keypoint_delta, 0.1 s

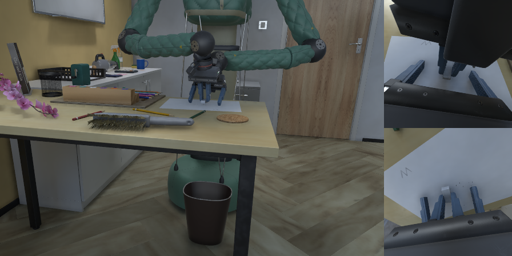R 55 191 1110, 8 97 23, -94 0 35, 16. L 55 202 1113, -26 68 -68, -93 0 36, 109. Base. Camera 958, 1 27 96, 100 -2 0

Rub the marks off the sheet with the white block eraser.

R499501500486500506516500494 L500507500496501502505500499 B500500500
